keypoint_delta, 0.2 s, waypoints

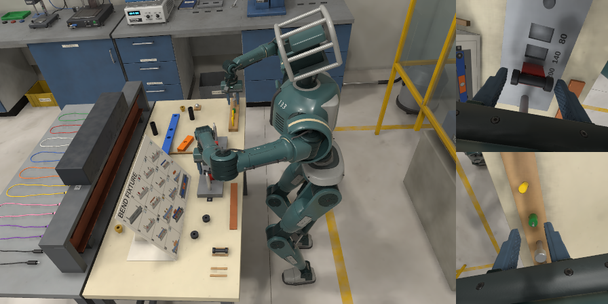R -59 1008 1503, 1 100 0, -100 1 6, 36. L -169 1026 1011, 0 100 -1, 100 0 -6, 70. Base. Camera 1099, -6 67 74, 100 9 0

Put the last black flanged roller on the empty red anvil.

R501499500496500500505500499 L500482499500500502500500502 B500500500
